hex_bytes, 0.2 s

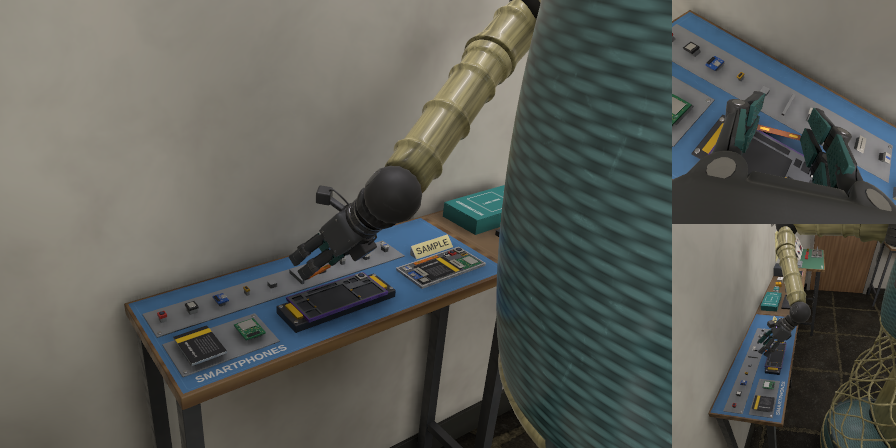R -22 559 959, -51 74 44, 67 1 74, 59. Camera 636, 1 46 89, 100 -2 0

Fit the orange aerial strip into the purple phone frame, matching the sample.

7A48087E86DF7A492C839
